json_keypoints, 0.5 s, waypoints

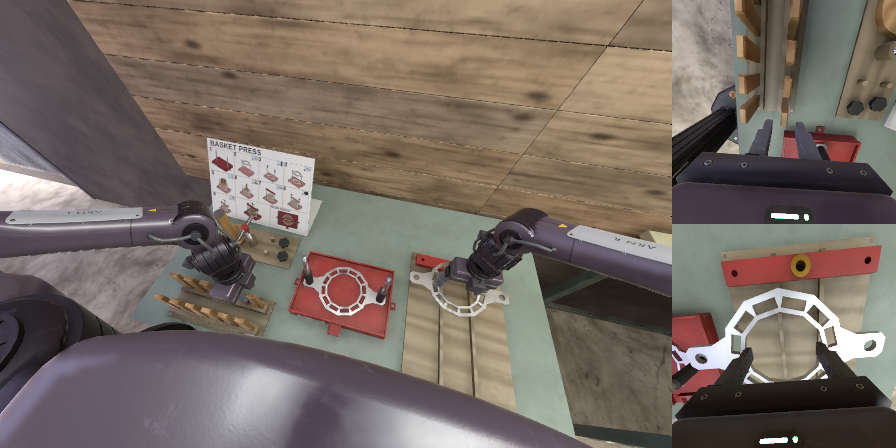R 457 -255 130, 0 0 -100, 0 -100 0, 90. L 282 310 161, 0 0 -100, 100 1 0, 32. Base. Camera 125 19 791, 56 15 -82, 26 -97 0
{"right": {"points": [456.3, -255.0, 249.6, 456.3, -200.3, 129.4, 456.7, -310.5, 129.8]}, "left": {"points": [282.3, 310.1, 280.7, 308.3, 310.3, 160.6, 256.0, 310.0, 160.7]}, "base": [0.0, 0.0, 0.000]}

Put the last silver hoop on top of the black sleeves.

{"right": {"points": [462.2, -179.3, 343.9, 461.5, -114.1, 224.0, 462.5, -243.8, 223.7]}, "left": {"points": [282.3, 310.4, 280.3, 308.3, 310.6, 160.3, 256.0, 310.3, 160.3]}, "base": [0.0, -0.1, 0.000]}
